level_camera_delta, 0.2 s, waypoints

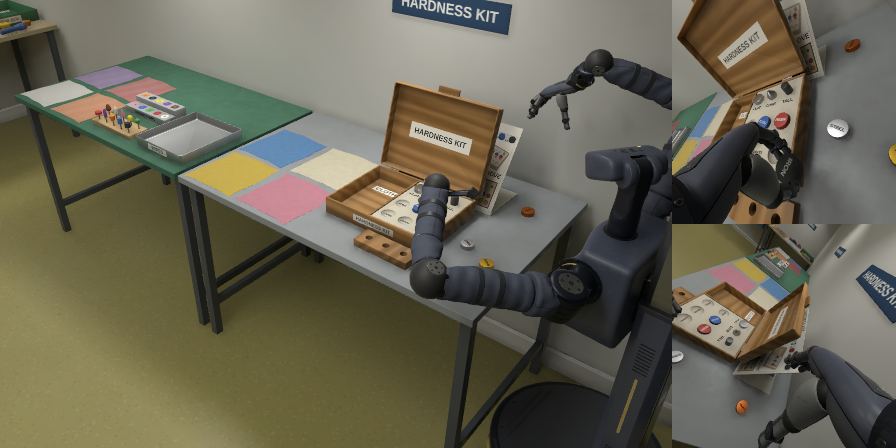R 625 763 1722, 0 100 0, -69 0 72, 96, tips 15 -12 123, 21 106 124, 4 106 125, -13 107 122, -28 104 102. L 285 1023 1544, 1 100 -1, -10 -1 -99, 36, tips 15 -20 124, 24 -71 126, 6 -71 125, -10 -43 56, -22 -42 51. Base. Camera 1123, -1 55 84, 100 1 0

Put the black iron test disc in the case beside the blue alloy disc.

R500500500 L486497539501500500485t502474493i498514497m500513496r500500500l501501500 B500500500
